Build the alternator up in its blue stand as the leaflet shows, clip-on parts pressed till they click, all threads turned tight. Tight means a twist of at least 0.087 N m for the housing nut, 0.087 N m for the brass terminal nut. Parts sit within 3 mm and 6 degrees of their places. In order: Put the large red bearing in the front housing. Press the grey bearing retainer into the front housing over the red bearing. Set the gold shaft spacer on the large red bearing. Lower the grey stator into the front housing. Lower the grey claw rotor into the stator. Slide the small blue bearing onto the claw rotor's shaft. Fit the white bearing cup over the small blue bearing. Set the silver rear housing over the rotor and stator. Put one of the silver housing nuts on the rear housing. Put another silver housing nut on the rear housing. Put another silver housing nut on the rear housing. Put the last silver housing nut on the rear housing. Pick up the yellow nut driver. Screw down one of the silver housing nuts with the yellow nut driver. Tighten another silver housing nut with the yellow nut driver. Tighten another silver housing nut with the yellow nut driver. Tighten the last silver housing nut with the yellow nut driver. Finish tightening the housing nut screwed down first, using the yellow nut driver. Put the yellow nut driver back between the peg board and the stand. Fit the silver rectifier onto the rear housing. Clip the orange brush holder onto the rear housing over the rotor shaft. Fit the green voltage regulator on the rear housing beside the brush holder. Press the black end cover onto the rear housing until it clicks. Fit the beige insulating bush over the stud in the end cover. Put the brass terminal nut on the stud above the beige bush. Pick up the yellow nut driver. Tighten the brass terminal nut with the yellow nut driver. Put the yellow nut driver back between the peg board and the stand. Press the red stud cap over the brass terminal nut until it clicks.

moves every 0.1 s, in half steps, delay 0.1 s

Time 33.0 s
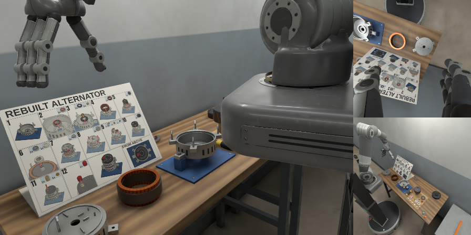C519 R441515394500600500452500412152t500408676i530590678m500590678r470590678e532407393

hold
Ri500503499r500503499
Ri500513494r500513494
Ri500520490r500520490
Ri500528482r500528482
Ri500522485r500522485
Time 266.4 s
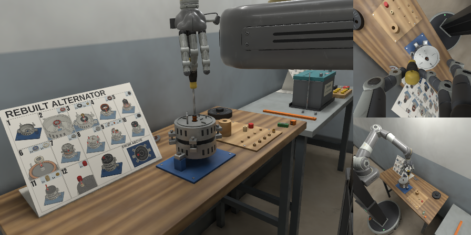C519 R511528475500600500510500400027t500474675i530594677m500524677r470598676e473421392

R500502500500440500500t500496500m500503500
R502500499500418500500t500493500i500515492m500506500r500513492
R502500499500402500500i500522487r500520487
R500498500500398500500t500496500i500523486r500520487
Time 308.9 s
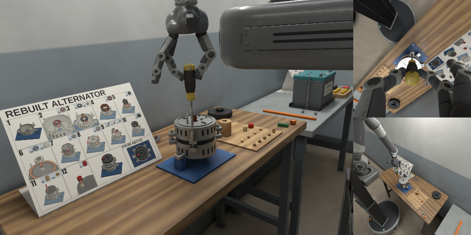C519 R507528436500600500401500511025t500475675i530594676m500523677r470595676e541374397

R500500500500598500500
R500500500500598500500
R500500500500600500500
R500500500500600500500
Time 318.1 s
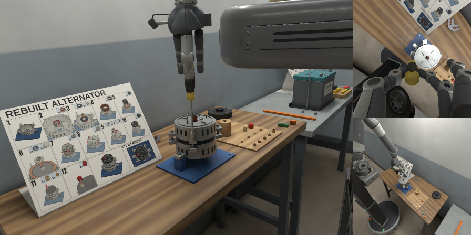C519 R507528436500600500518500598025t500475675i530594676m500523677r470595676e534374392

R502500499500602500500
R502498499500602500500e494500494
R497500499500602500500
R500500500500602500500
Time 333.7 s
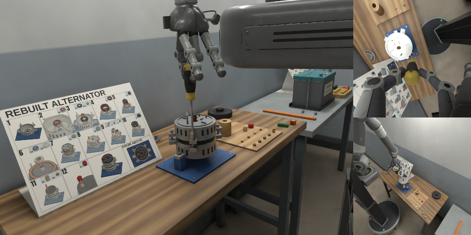C519 R507528436500600500534500406029t500472676i530624657m500525678r470624657e546375400

R499500498500580500500t500532485i500493506m500453473r500493506
R500498500500596500500i500492506m500455475r500492506
R500498500500602500500t500531486i500492506m500454475r500492506
R500498500500602500500i500492506m500454474r500492506
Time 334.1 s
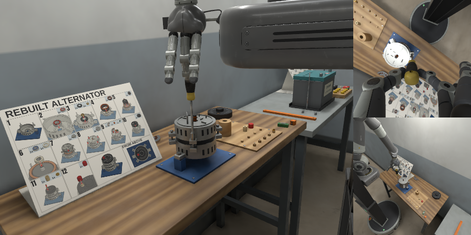C519 R507528436500600500469500405025t500474675i530616664m500522677r470616664e543374398

R500498500500600500500i500492505r500492505
R500498500500602500500i500492505r500492505
R500498500500602500500t500531486i500493504r500493504
R500498500500600500500i500492504r500493504
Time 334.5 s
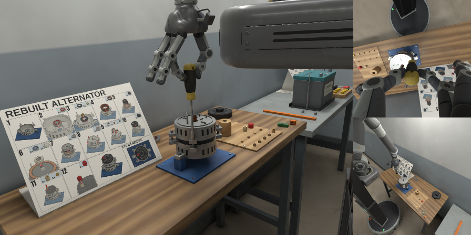C519 R507528436500600500410500456025t500474675i530606671m500522677r470606671e540374396

R502498499500600500500
R502498499500602500500i500494503r500495503
R500498500500602500500i500494503r500496502
R500500500500602500500
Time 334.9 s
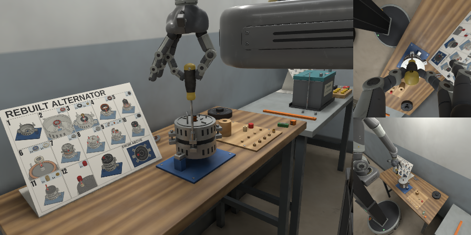C519 R508528436500600500406500534025t500474675i530599674m500522677r470600674e538374394

R500500500500602500500
R499498498500600500500
R500498500500600500500r500498500
R500500500500602500500
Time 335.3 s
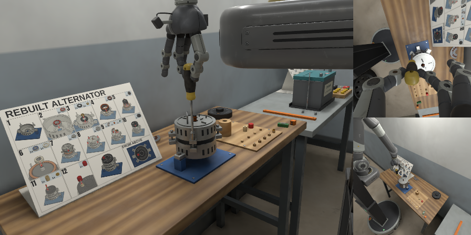C519 R508528436500600500467500595025t500474675i530595676m500522677r470597676e534374392

R500500500500602500500
R500498500500600500500m500454475r500499501
R500498500500600500500
R499500498500602500500e492500494
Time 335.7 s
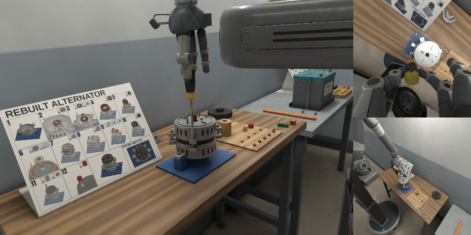C519 R507528436500600500536500593025t500474675i530595676m500522677r470596676e532374390

R499500498500602500500
R500498500500602500500
R500498500500602500500
R500500500500602500500
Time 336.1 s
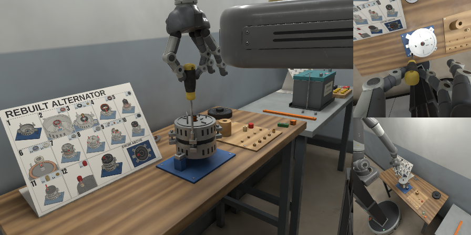C519 R508528436500600500592500539025t500474675i530595676m500522677r470595677e529374389

R500500500500602500500
R500500500500600500500
R500500500500600500500
R500498500500598500500
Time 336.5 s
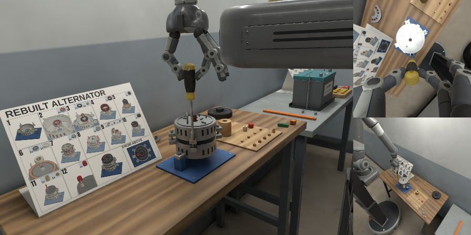C519 R508528436500600500588500453025t500474675i530595676m500522677r470595677e524376385

R500498500502586499500
R500500500502568499500
R500500500500538500500
hold
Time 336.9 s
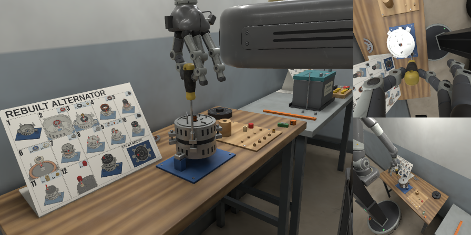C519 R507528436500600500554500416025t500474675i530595676m500522677r470595677e520376382

hold
hold
R500500500500528500500
R500500500500552500500
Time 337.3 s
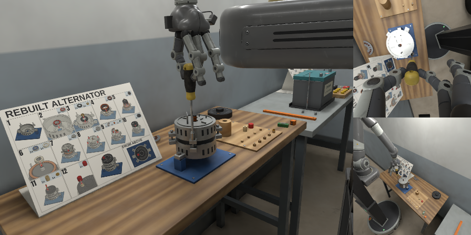C519 R508528436500600500550500414025t500474675i530595676m500522677r470595677e520377382

R499498498500536500500
hold
hold
R501500502
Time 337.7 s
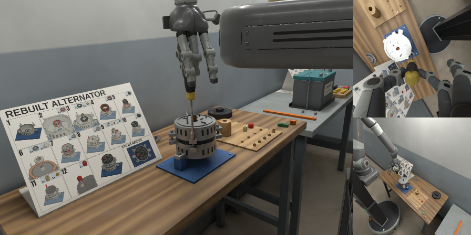C519 R508528436500600500530500405025t500474675i530595676m500522677r470595677e518377380

hold
Rt500524490m500464483
Rt500508498m500487496
R500500500502498499500t500499500m500501500
R500500500502496499500t500498500m500502500
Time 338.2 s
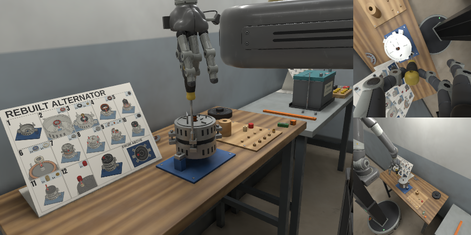C519 R508528436500600500530500405026t500474675i530595676m500523677r470595677e517377381

R500498500500490500500t500497500m500502500
R500498500500466500500t500496500m500503500
R500500500500440500500t500494500i500514492m500506500r500514492
R500500500498416501500i500519489r500517491
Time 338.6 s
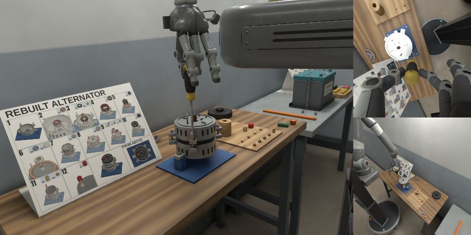C519 R507528436500600500543500410032t500471675i530595676m500526678r470595677e519377381

R500500500500400500500i500520488r500517490
R500500500500396500500i500517488r500516489
R502500499500394500500t500500501i500512491r500511491
R500500500500394500500r500510492
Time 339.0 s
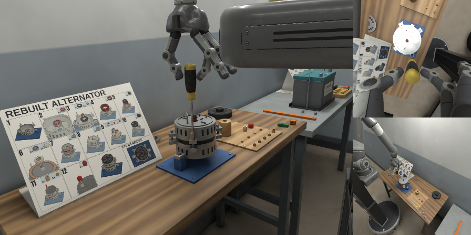C519 R508528436501600500596500471042t500466675i530618662m500531678r470617664e525375386

R500500500498396501500i500504496r500505495
R500498500498394501500r500505496
R500498500500394500500r500504496
R500500500500396500500r500504496
